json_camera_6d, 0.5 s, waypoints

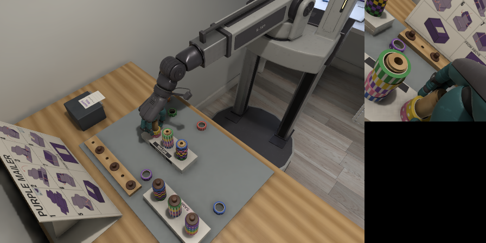R -99 24 935, 1 64 77, -72 54 -44, 31, tips 16 25 122, 23 71 123, 6 72 123, -8 29 65, -17 31 56. Base. Camera 805, -1 -64 -77
{"arm": {"position": [-0.099, 0.024, 0.935], "rotation": [0.697, 0.549, -0.462, -0.717, 0.542, -0.439], "gripper": 0.031, "thumb": [0.016, 0.025, 0.122], "index": [0.023, 0.071, 0.123], "middle": [0.006, 0.072, 0.123], "ring": [-0.008, 0.029, 0.065], "little": [-0.017, 0.031, 0.056]}, "base": [0.000, 0.000, 0.000]}

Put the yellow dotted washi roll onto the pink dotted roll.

{"arm": {"position": [-0.099, 0.025, 0.937], "rotation": [0.714, 0.536, -0.450, -0.700, 0.554, -0.451], "gripper": 0.030, "thumb": [0.016, 0.025, 0.122], "index": [0.023, 0.071, 0.123], "middle": [0.006, 0.072, 0.123], "ring": [-0.008, 0.029, 0.065], "little": [-0.016, 0.031, 0.057]}, "base": [0.000, 0.000, 0.000]}
